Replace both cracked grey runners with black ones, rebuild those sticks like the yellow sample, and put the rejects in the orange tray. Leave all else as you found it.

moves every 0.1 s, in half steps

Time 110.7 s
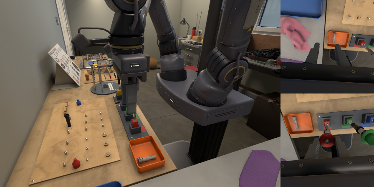C527 R498559384500600500469500595037e514465452 L496546327500600500470500595036e565459352

R501472502
R501460502
R485464509
R457484524
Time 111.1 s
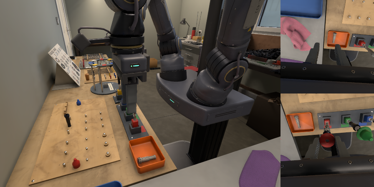C527 R497553384500600500469500595037e515463454 L496546327500600500470500595036e565459352

R434514535 L502498515
R426544540e458520512 L501500537
R426564540 L503502565
R426574542 L505504590
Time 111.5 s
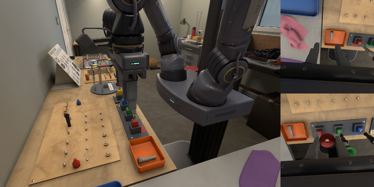C527 R481561392500600500469500595037e507467457 L496547334500600500470500595036e566459354

R428572540 L505502604
R429570538 L506504609
R427570538 L505506613
R427570538 L506506611
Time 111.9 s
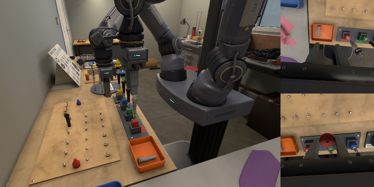C527 R466576399500600500469500595037e498474456 L497548356500600499470501595036e569457357

R426572540 L505506613
R429570538 L507508607
R433576537 L505514596
R443582531 L504520569
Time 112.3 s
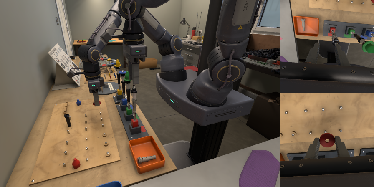C527 R452590406500600500469500595037e487484456 L498550377500600499470501595036e566456362

R460586521 L503518538
R479590511 L502508517
R493574504 L503500505
R500550502
